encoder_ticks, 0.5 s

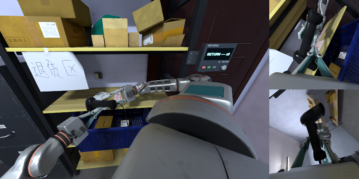R joints 85 103 -95 119 -15 62 -10, 425 -349 156, 37 93 -4, -32 9 -94, 39. L joints 58 -1 -73 93 -134 20 -71, 458 -331 110, 13 -99 -2, -34 -2 -94, 0. Torso joints 287. Camera 93 -80 434, 43 -78 -45, -88 -48 0
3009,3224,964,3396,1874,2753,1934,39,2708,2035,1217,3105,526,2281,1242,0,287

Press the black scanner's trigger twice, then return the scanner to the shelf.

3030,3255,977,3393,1784,2765,2012,30,2629,2123,1220,3206,490,2264,1236,0,287
